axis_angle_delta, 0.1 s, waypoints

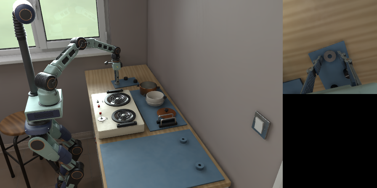R 545 389 30, 0 0 -100, -1 100 0, 60. Base. Camera 268 -1572 1009, 21 84 -49, 97 -25 0

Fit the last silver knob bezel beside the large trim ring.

position: 0.0 0.0 0.1; rotation: -0.11 -0.81 -0.58 0.1; gripper: 3.5
base: 0.0 0.0 0.0
